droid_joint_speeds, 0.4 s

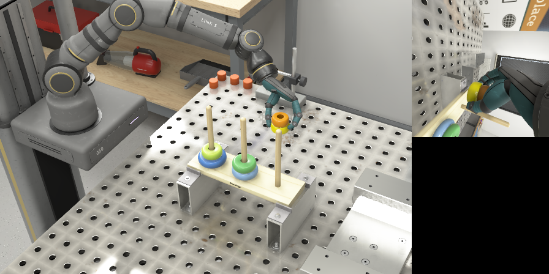R joints -37 43 -16 71 -52 43 28, 641 134 197, 19 -68 -71, 96 27 0, 41, tips 13 12 105, 18 66 106, 3 64 105. Torso joints 586. Base. Camera 1154 -917 1114, -45 63 -63, 84 53 -6

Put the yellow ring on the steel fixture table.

[-0.12, 0.50, -0.20, 0.04, -0.21, -0.31, 0.61, 0.68, -0.003, -0.007, 0.003, 0.000, 0.005, 0.000, 0.000, 0.000, 0.000, 0.000, 0.000, 0.000, 0.000]
